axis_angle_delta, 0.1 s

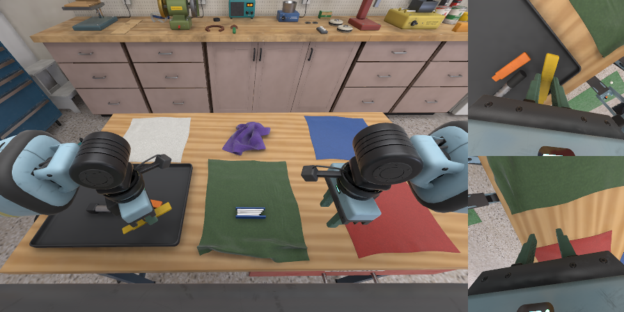R 348 -225 950, 0 -1 -100, 100 -1 0, 40. L 354 207 929, 0 -1 -100, -83 -56 0, 21. Base. Head 0 49. Camera 168 0 1359, 66 0 -75, 0 -100 0

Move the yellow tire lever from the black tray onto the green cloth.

right position: 0.0 0.0 0.0
left position: 0.5 -3.9 0.6; rotation: -0.01 0.00 -1.00 5.7; gripper: 0.0
base: 0.0 0.0 0.0
